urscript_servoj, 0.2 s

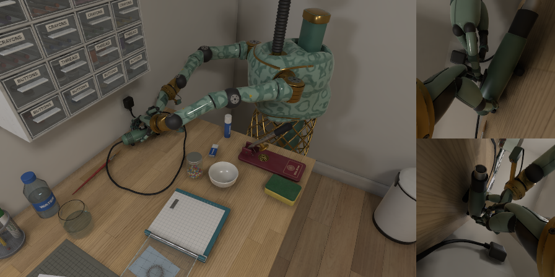R joints 92 9 76 64 -157 -17 9, 608 50 814, 91 -2 -42, 8 99 11, 0, tips 28 66 79, 24 93 102, 4 34 53. L joints 97 0 -25 25 -82 49 61, 639 116 779, 57 -12 -82, -38 84 -39, 38, tips 10 -10 104, 17 -60 105, 3 -62 105. Torso joints 489. Camera 577 951 1421, -19 -74 -64, -97 25 0
servoj([1.6070, 0.1541, 1.3274, 1.1140, -2.7418, -0.2998, 0.1623]) # right
rq_move(255) # right
set_thumb([0.028, 0.066, 0.079]) # right
set_index([0.024, 0.093, 0.102]) # right
set_middle([0.004, 0.034, 0.053]) # right
servoj([1.6883, -0.0030, -0.4412, 0.4449, -1.4350, 0.8611, 1.0598]) # left
rq_move(133) # left
set_thumb([0.010, -0.010, 0.104]) # left
set_index([0.017, -0.060, 0.105]) # left
set_middle([0.003, -0.062, 0.105]) # left
set_torso([0.489])

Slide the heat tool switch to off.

servoj([1.6313, 0.2524, 1.3666, 1.3384, -2.7773, -0.4408, 0.1857]) # right
set_thumb([0.027, 0.066, 0.080]) # right
set_index([0.024, 0.091, 0.102]) # right
set_middle([0.004, 0.034, 0.054]) # right
servoj([1.6949, -0.0076, -0.4414, 0.4554, -1.4354, 0.8602, 1.0586]) # left
rq_move(181) # left
set_thumb([0.015, -0.043, 0.096]) # left
set_index([0.017, -0.039, 0.098]) # left
set_middle([0.004, -0.049, 0.101]) # left
